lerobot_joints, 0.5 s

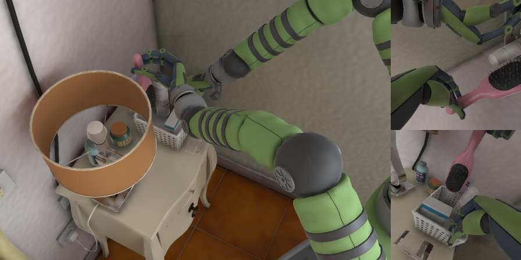R joints 8 40 4 103 -105 8 88, 705 -243 89, 0 10 -99, 100 5 1, 5, tips 15 29 147, 24 49 144, 6 49 144. L joints -44 61 -24 86 -10 -43 -76, 822 -174 297, 100 2 -8, -2 100 -3, 23, tips 15 -23 148, 23 -62 144, 6 -62 144. Torso joints 362. Camera 344 423 1161, 25 -47 -84, -89 -46 -1
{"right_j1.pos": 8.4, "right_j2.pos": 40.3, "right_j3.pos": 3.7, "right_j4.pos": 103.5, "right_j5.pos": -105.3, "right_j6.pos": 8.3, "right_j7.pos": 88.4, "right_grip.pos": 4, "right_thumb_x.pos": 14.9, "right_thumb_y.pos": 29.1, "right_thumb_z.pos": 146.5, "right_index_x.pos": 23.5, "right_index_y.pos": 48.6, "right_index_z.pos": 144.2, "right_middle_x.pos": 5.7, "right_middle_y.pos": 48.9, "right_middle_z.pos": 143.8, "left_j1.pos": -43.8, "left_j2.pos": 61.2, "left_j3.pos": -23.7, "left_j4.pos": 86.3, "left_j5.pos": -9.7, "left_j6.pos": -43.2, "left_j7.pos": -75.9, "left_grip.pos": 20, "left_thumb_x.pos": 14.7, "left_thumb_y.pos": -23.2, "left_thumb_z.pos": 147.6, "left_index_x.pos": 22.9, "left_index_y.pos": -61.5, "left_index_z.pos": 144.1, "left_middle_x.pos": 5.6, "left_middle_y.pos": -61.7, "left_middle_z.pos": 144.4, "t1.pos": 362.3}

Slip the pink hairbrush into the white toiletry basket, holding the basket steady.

{"right_j1.pos": 8.2, "right_j2.pos": 40.4, "right_j3.pos": 3.4, "right_j4.pos": 103.4, "right_j5.pos": -104.9, "right_j6.pos": 8.0, "right_j7.pos": 88.0, "right_grip.pos": 0, "right_thumb_x.pos": 15.4, "right_thumb_y.pos": 37.9, "right_thumb_z.pos": 146.3, "right_index_x.pos": 21.9, "right_index_y.pos": 41.7, "right_index_z.pos": 141.3, "right_middle_x.pos": 5.6, "right_middle_y.pos": 47.5, "right_middle_z.pos": 143.3, "left_j1.pos": -44.2, "left_j2.pos": 63.6, "left_j3.pos": -24.5, "left_j4.pos": 85.9, "left_j5.pos": -6.2, "left_j6.pos": -45.1, "left_j7.pos": -77.6, "left_grip.pos": 7, "left_thumb_x.pos": 18.4, "left_thumb_y.pos": -58.5, "left_thumb_z.pos": 143.7, "left_index_x.pos": 20.1, "left_index_y.pos": -40.0, "left_index_z.pos": 135.6, "left_middle_x.pos": 5.2, "left_middle_y.pos": -48.2, "left_middle_z.pos": 138.5, "t1.pos": 362.2}
